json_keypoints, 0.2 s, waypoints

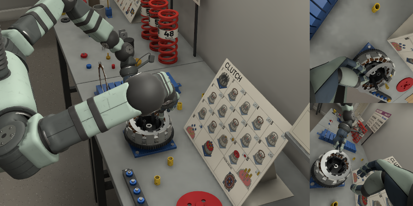R 511 68 192, -3 18 -98, 64 76 13, 30, tips 13 18 104, 20 60 105, 5 61 105, -8 34 56. L 493 240 113, 4 -97 -23, 5 -23 97, 0, tips 12 -32 105, 21 -45 105, 5 -45 104, -8 -37 47. Base. Camera 99 -1050 1054, 27 78 -57, 94 -33 -1
{"right": {"points": [513.6, 45.5, 310.1, 494.8, 48.8, 189.1, 526.3, 86.5, 195.3], "thumb": [12.7, 18.2, 104.3], "index": [19.6, 60.1, 105.1], "middle": [5.1, 60.6, 105.0], "ring": [-8.3, 33.9, 55.9]}, "left": {"points": [487.9, 356.2, 140.7, 493.5, 237.3, 122.5, 492.4, 241.9, 103.1], "thumb": [12.4, -32.3, 104.8], "index": [20.8, -44.8, 105.2], "middle": [5.0, -44.5, 104.4], "ring": [-8.4, -36.6, 46.9]}, "base": [0.0, 0.0, 0.000]}

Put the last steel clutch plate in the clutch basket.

{"right": {"points": [514.1, 45.2, 310.5, 495.2, 48.4, 189.5, 526.7, 86.2, 195.8], "thumb": [12.8, 18.4, 104.2], "index": [19.5, 60.6, 105.5], "middle": [5.1, 61.1, 105.4], "ring": [-8.4, 34.7, 55.4]}, "left": {"points": [487.4, 356.0, 140.3, 493.5, 236.4, 125.1, 492.1, 242.5, 99.5], "thumb": [12.4, -28.3, 103.8], "index": [20.7, -49.8, 104.7], "middle": [4.5, -51.0, 104.4], "ring": [-8.4, -36.2, 47.9]}, "base": [0.4, 0.2, 0.000]}
